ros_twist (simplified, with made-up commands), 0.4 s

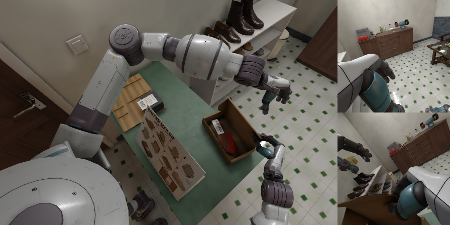R 768 -101 990, 25 88 -41, 96 -26 1, 3, tips 23 46 152, 29 67 152, 5 71 152. L 855 -51 1132, 2 -38 -92, -99 11 -7, 74, tips 22 -11 153, 30 -105 154, 6 -105 154. Base. Camera 306 -97 1735, 26 44 -86, 79 -61 -7

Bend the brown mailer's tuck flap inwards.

right_twist: {linear: {x: -0.013, y: -0.003, z: -0.010}, angular: {x: -0.05, y: -0.21, z: 0.06}}
right_gripper: {position: 0.000}
right_thumb: {thumb_x: -0.017, thumb_y: -0.050, thumb_z: 0.017}
right_index: {index_x: -0.001, index_y: 0.028, index_z: 0.011}
right_middle: {middle_x: -0.001, middle_y: 0.022, middle_z: 0.011}
left_twist: {linear: {x: 0.000, y: 0.000, z: 0.000}, angular: {x: 0.00, y: 0.00, z: 0.00}}
left_gripper: {position: 0.074}
left_thumb: {thumb_x: 0.000, thumb_y: 0.000, thumb_z: 0.000}
left_index: {index_x: 0.000, index_y: 0.000, index_z: 0.000}
left_middle: {middle_x: 0.000, middle_y: 0.000, middle_z: 0.000}
cmd_vel: {linear: {x: 0.000, y: 0.000}, angular: {z: 0.000}}
